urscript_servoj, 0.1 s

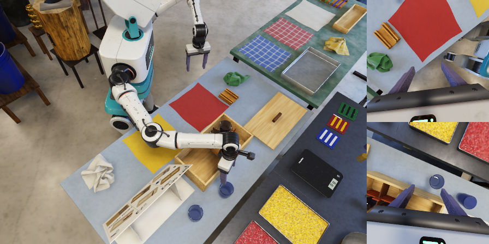R joints 88 55 -75 56 -103 91 24, 577 -526 163, 15 -8 -99, -42 -91 1, 88. L joints -66 145 72 115 107 -78 5, 387 122 164, 0 -1 -100, -94 -34 0, 88. Torso joints 369. Base. Camera 374 -951 1211, -2 54 -84, 100 9 4
servoj([1.5277, 0.9665, -1.3144, 0.9805, -1.7947, 1.5893, 0.4211]) # right
rq_move(79) # right
servoj([-1.1478, 2.5275, 1.2550, 2.0122, 1.8613, -1.3666, 0.0945]) # left
rq_move(79) # left
set_torso([0.369])
set_base([0.000, 0.000, 0.0000])

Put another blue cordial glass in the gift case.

servoj([1.5280, 0.9381, -1.3139, 0.8345, -1.8243, 1.5395, 0.4109]) # right
